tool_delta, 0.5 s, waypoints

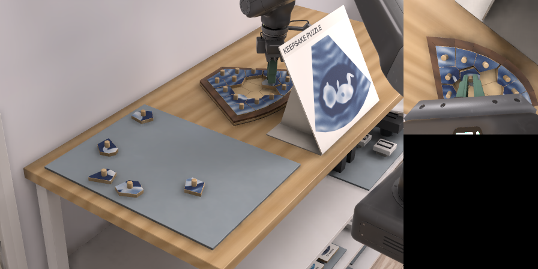R 195 839 1619, 0 100 0, 2 0 -100, 10. Base. Camera 874, 0 53 85, 100 -1 0

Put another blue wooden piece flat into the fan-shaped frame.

R505498504500500500513 B500500500
